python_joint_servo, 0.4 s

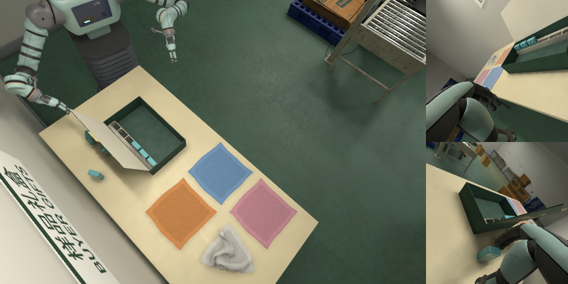R joints 28 47 19 102 111 -118 14, 487 -381 181, 5 5 -100, 76 64 7, 59, tips 12 4 105, 18 75 105, 3 76 105. L joints 37 63 -15 126 78 -92 64, 497 241 202, 17 -4 -99, -95 25 -17, 43, tips 13 -11 104, 18 -67 105, 3 -67 105. Torso joints 237. Base. Camera 1383 -187 1257, -30 29 -91, 56 82 7
right.servo_j([0.492, 0.820, 0.334, 1.787, 1.930, -2.067, 0.244])
right.gripper.move(0.059)
right.move_thumb(0.012, 0.004, 0.105)
right.move_index(0.018, 0.075, 0.105)
right.move_middle(0.003, 0.076, 0.105)
left.servo_j([0.645, 1.094, -0.266, 2.204, 1.359, -1.606, 1.126])
left.gripper.move(0.043)
left.move_thumb(0.013, -0.011, 0.104)
left.move_index(0.018, -0.067, 0.105)
left.move_middle(0.003, -0.067, 0.105)
torso.move(0.237)
base.move(0.000, 0.000, 0.000)

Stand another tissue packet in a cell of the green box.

right.servo_j([0.487, 0.824, 0.334, 1.803, 1.933, -2.067, 0.255])
right.gripper.move(0.060)
right.move_thumb(0.013, 0.003, 0.105)
right.move_middle(0.004, 0.076, 0.105)
left.servo_j([0.633, 1.102, -0.255, 2.212, 1.362, -1.600, 1.123])
left.move_middle(0.003, -0.068, 0.106)
base.move(0.046, -0.060, 0.132)
